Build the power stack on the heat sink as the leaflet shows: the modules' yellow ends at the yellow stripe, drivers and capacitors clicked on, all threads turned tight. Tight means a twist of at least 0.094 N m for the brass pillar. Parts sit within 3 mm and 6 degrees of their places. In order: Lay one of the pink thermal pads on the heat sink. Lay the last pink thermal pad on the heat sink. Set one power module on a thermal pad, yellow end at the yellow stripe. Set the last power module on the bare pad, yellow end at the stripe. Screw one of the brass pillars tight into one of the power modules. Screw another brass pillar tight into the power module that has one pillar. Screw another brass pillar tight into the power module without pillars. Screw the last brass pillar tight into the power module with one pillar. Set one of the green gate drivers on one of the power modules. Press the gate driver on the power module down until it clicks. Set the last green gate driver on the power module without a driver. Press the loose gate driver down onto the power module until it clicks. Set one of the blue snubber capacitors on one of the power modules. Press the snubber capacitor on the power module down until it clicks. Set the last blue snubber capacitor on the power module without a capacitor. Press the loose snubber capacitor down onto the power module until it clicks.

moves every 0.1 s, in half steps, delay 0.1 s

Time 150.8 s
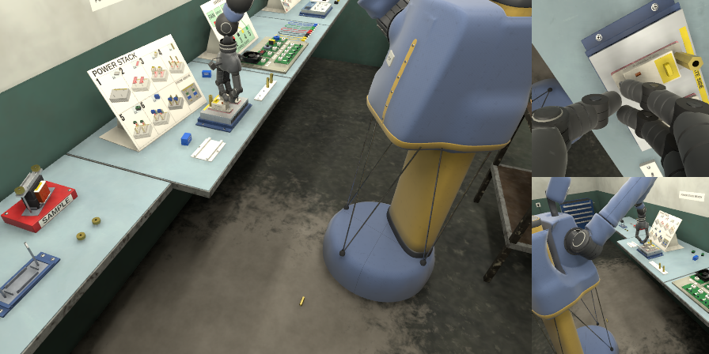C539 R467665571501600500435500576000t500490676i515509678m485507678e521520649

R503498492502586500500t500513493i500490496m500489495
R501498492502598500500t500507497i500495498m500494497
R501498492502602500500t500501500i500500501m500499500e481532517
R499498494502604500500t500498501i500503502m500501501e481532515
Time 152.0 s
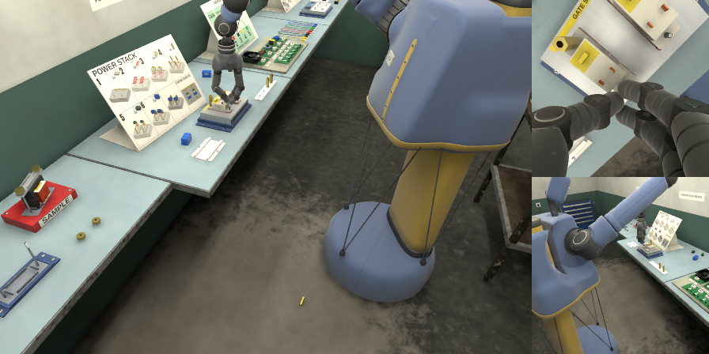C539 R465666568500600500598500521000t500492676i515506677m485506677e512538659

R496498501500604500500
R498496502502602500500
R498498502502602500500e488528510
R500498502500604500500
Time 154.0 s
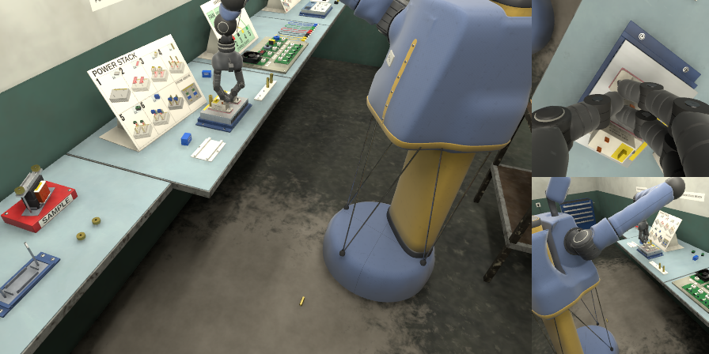C539 R465665572500600500402500481000t500492676i515506677m485505678e507553669

hold
R503496496500496500500e501492494
R502496498500494500500t500498500i500502500m500502500e506480491
R502496498500492500500t500492501i500508501m500508501e507476491
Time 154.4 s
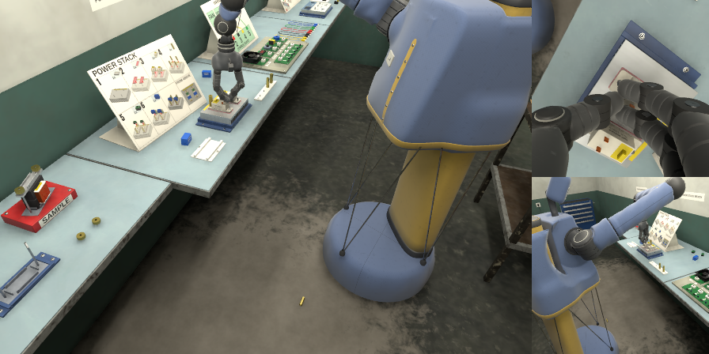C539 R465666572500600499402500480000t500492676i515506677m485505678e507552668

R502496498500488500500t500488501i500512501m500513501e506482491
R500496498500476500500
R500498498500462500500t500494500m500507500
R498498498500436500500e504486490
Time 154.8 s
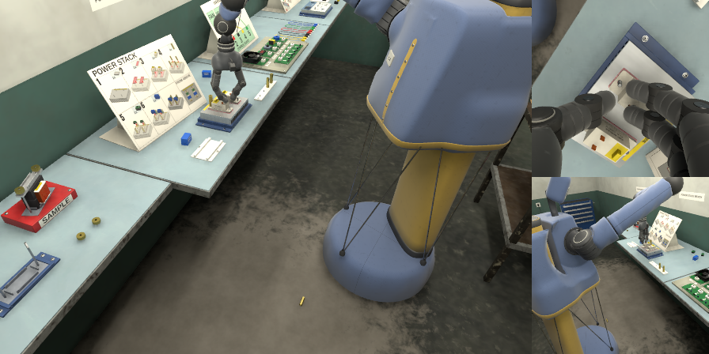C539 R465665571500600500405500470012t500482677i515516678m485516678e509547666

R496496497500414500500i500501500
R497494495500406502500
R499498494500406502500
R499498494500408500500
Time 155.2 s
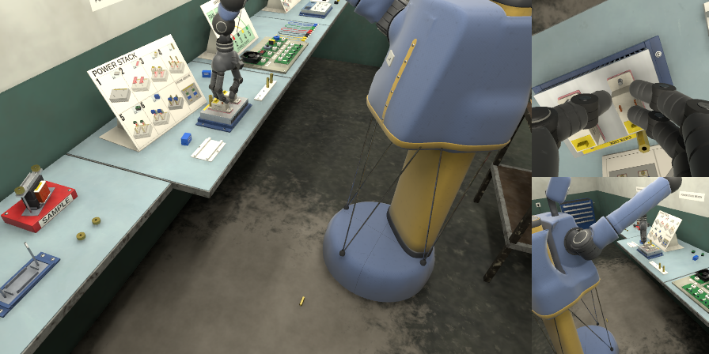C539 R464665571500600500435500424017t500479677i515519678m485519678e510544664

R499498494500406500500
R499496494500402500500
R501496492500398500500e507476481
R504496490500396500500e510472477
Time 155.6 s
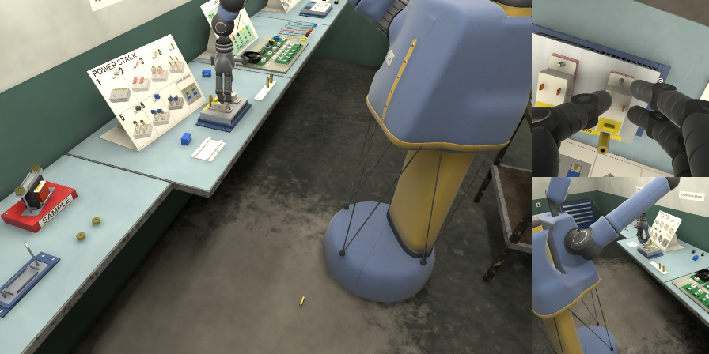C539 R463665570500600500489500401017t500479677i515519678m485519678e511541661

R504498490500396500500e509474479
R505498493500396500500e509474481
R505498493498394500500e509472479
R507496493498396500500e511472481
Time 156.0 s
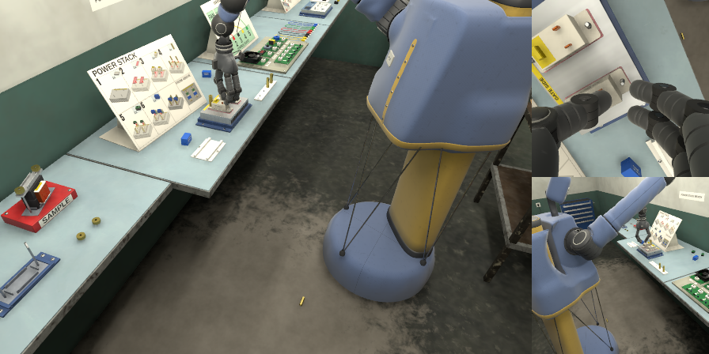C539 R463665569500600500567500426017t500479677i515519678m485519678e513534656

R507496495500394502500e511474480
R509496495500394502500
R509498497500396500500e514474478
R508498499500396500500e516472478
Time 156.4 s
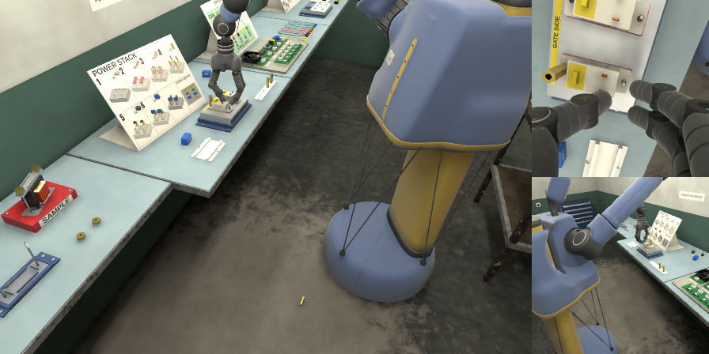C539 R464665568500600500600500493017t500479677i515519678m485519678e516528652

R508496499498394500500e516472478
R508496499498394500500e516472478
R508496501500396500500e516474478
R508498503500396500500e516476476
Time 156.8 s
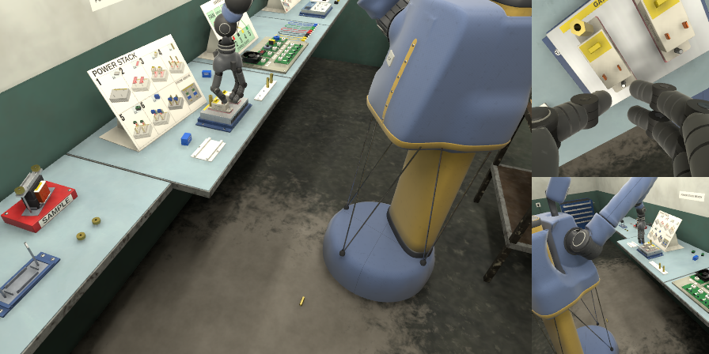C539 R466665568500600500577500564017t500479677i515519678m485519678e520521647

R506496503498396500500e516474476
R505496505498394500500
R505496505500394502500
R503500507500396502500e517478472
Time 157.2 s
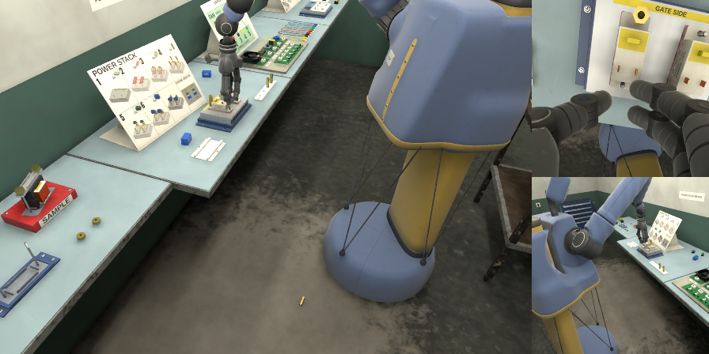C539 R466665569500600500522500598017t500479677i515519678m485519678e524514642

R501498504500400500500e511486480
R501498504500404500500e501500496
R499498504500416500500e489516519
R499498504500436500500e481526531
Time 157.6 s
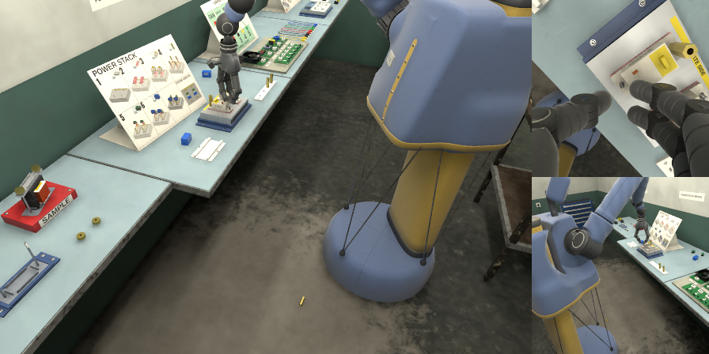C539 R467665570500600500442500582017t500479677i515519678m485519678e527511638

R500498502500462500500e482524525
R502498498
R503496496500498500500
hold
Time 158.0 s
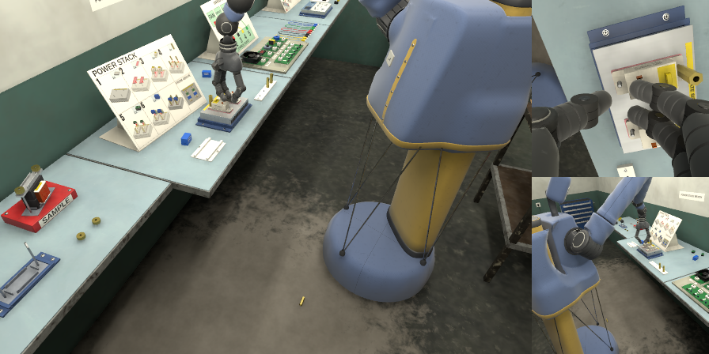C539 R466666571500600500420500560017t500479677i515519678m485519678e525514642

Rt500502500i500497500m500497500
R502498498500504500500t500505500i500495500m500495500e491512507
R502498498500506500500i500495500m500495500e487520516
R502498498500508500500t500505500i500495500m500494500e485524520
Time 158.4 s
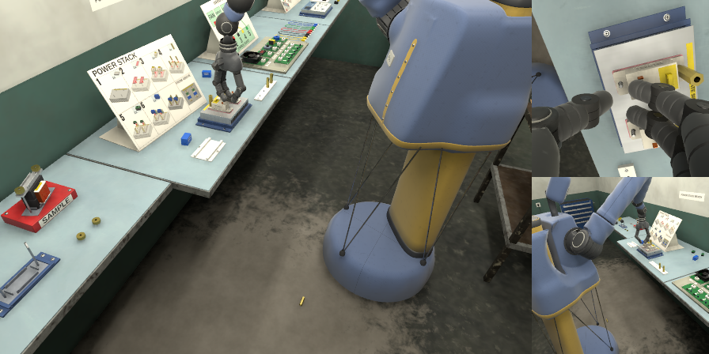C539 R466665571500600500421500561013t500481677i515517678m485517678e524514643

R502498498500508500500t500505500i500495500m500494500e483524520
R503498496500508500500t500505500i500495500m500494500e483524520
R502498498502510500500t500505500i500494500m500495500e483524518
R502498498502514500500t500501499i500498499m500498499
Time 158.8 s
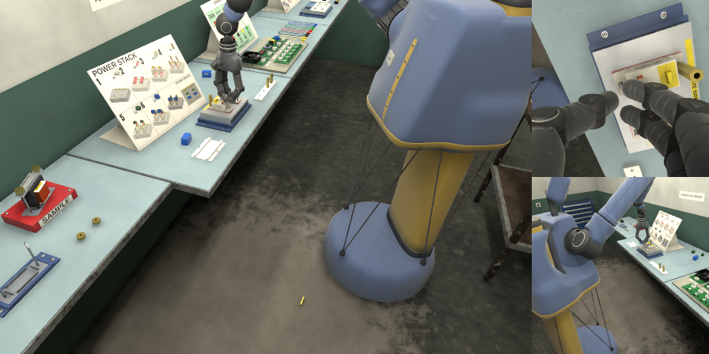C539 R466665571500600500424500565000t500488677i515511678m485510678e522518647

R503498496500516500500t500506498i500494498m500494498
R503498496500520500500t500513494i500490495m500489495
R505498497500526500500t500518492i500486494m500486494
R503498494500552500500t500512494i500491496m500490496
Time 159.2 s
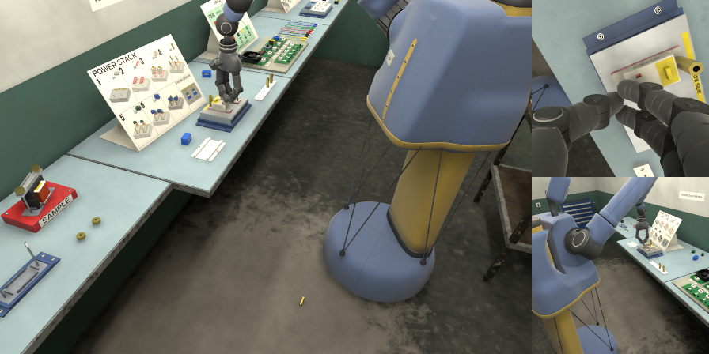C539 R466666571500600500432500574000t500493675i515505677m485505677e520521649

R503498494500582500500t500505498i500496499m500495498
R503498492502600500500t500499500i500500501m500499500e481532517
R501498492502604500500t500498500i500501500m500501500e482532513
R502496490502604500500t500499500e482532513
